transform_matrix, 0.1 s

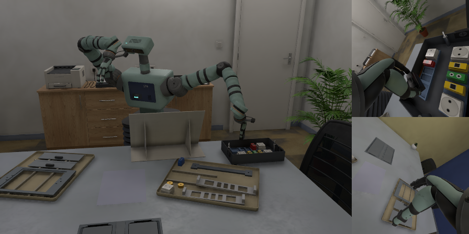R 486 4 448, 0 1 -100, 100 0 0, 81, tips 13 -10 103, 18 89 104, 3 90 105. L 165 663 128, 0 0 -100, 100 0 0, 24, tips 10 -14 104, 12 -64 105, 6 -38 53. Base. Camera 1738 913 742, -88 -37 -31, -38 92 0
right matrix: 0.002 1.000 0.001 0.486 1.000 -0.002 0.005 0.004 0.005 0.001 -1.000 0.448; gripper: 0.081; thumb: 0.013 -0.010 0.103; index: 0.018 0.089 0.104; middle: 0.003 0.090 0.105
left matrix: -0.005 1.000 0.003 0.165 1.000 0.005 -0.003 0.663 -0.003 0.003 -1.000 0.128; gripper: 0.024; thumb: 0.010 -0.014 0.104; index: 0.012 -0.064 0.105; middle: 0.006 -0.038 0.053
base: 0.000 0.000 0.000

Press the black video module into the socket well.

right matrix: 0.002 1.000 0.000 0.486 1.000 -0.002 0.005 0.004 0.005 0.000 -1.000 0.449
left matrix: -0.264 0.965 0.003 0.135 0.965 0.264 -0.003 0.678 -0.004 0.002 -1.000 0.127; gripper: 0.009; thumb: 0.015 -0.054 0.089; index: 0.019 -0.025 0.088
